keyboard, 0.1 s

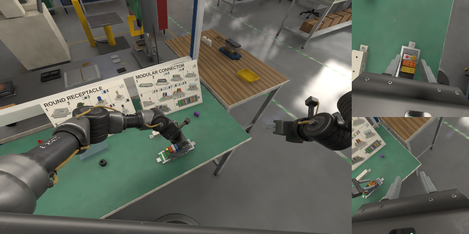R 383 487 336, 3 79 61, 100 0 -6, 50. L 50 749 418, 39 89 21, 46 1 -89, 50. Base. Head 3 52. Camera 828, 0 79 62, 100 0 0

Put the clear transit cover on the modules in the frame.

L> a6 r7
